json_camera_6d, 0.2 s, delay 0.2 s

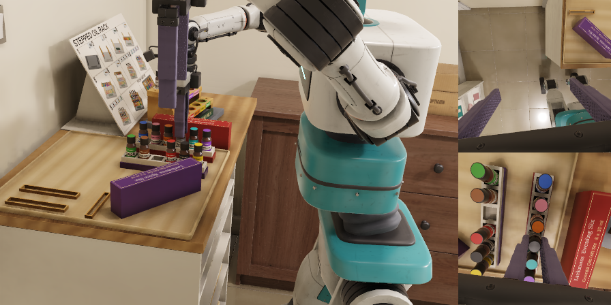R -125 -57 1463, -6 91 41, 18 -39 90, 21. L -85 -104 863, -6 91 41, 4 -41 91, 128. Base. Camera 631, 6 -91 -41
{"right": {"position": [-0.125, -0.057, 1.463], "rotation": [-0.983, -0.124, 0.139, 0.177, -0.394, 0.902], "gripper": 0.021}, "left": {"position": [-0.085, -0.104, 0.863], "rotation": [-0.997, -0.070, 0.011, 0.039, -0.407, 0.912], "gripper": 0.128}, "base": [0.000, 0.000, 0.000]}

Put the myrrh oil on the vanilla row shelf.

{"right": {"position": [-0.123, -0.084, 1.452], "rotation": [-0.983, -0.125, 0.138, 0.177, -0.393, 0.902], "gripper": 0.008}, "left": {"position": [-0.085, -0.104, 0.863], "rotation": [-0.997, -0.070, 0.011, 0.039, -0.407, 0.912], "gripper": 0.128}, "base": [0.000, 0.000, 0.000]}
